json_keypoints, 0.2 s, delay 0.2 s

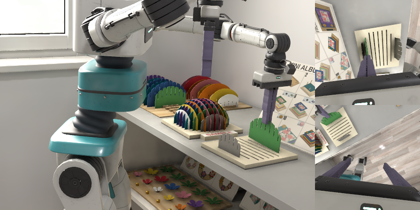R 329 -200 325, 0 0 -100, 0 -100 0, 128. L 537 96 110, -4 6 -100, -80 -60 -1, 1. Base. Camera 334 -1607 573, -9 96 -25, 99 11 4
{"right": {"points": [329.1, -199.9, 445.4, 329.1, -125.8, 325.5, 329.1, -273.8, 325.4]}, "left": {"points": [541.7, 88.9, 229.8, 529.0, 89.8, 110.0, 545.9, 102.5, 110.2]}, "base": [0.0, 0.0, 0.000]}

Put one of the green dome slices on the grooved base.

{"right": {"points": [329.2, -199.8, 445.5, 329.2, -125.8, 325.6, 329.2, -273.8, 325.5]}, "left": {"points": [538.5, 93.6, 222.0, 528.7, 90.8, 102.0, 544.9, 102.9, 102.1]}, "base": [-0.1, 0.0, 0.000]}
